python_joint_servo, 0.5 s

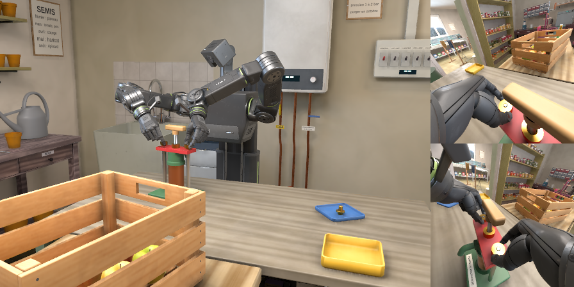R joints 106 34 -101 85 125 -47 11, 564 -19 1040, -29 38 -88, 78 62 1, 11, tips 14 22 104, 13 54 105, 6 37 53, -8 35 48, -18 35 43. L joints 132 19 -128 108 76 -73 156, 569 91 1039, 44 -24 -87, -51 -86 -2, 11, tips 11 -22 104, 13 -54 105, 6 -37 53, -8 -35 47, -18 -35 43. Torso joints 661. Base. Camera 1690 732 1302, -88 -42 -20, -43 90 1
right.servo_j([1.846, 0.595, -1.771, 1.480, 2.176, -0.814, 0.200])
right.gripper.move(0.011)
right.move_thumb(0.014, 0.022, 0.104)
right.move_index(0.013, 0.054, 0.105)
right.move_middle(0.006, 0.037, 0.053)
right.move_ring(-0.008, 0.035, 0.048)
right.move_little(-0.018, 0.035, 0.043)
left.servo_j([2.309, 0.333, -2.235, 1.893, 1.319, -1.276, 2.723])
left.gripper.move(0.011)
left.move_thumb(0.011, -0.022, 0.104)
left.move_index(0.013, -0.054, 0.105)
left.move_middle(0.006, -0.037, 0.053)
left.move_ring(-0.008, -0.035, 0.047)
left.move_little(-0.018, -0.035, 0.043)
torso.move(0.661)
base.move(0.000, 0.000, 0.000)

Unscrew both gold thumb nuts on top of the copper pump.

right.servo_j([1.729, 0.495, -1.626, 1.230, 2.341, -1.094, -0.217])
right.gripper.move(0.000)
right.move_thumb(0.013, 0.034, 0.101)
right.move_index(0.014, 0.041, 0.101)
right.move_ring(-0.008, 0.036, 0.047)
right.move_little(-0.017, 0.034, 0.043)
left.servo_j([2.352, 0.131, -2.316, 1.748, 1.569, -1.363, 2.897])
left.gripper.move(0.000)
left.move_thumb(0.015, -0.033, 0.101)
left.move_index(0.014, -0.043, 0.101)
left.move_little(-0.018, -0.034, 0.044)
base.move(0.000, 0.000, -0.001)
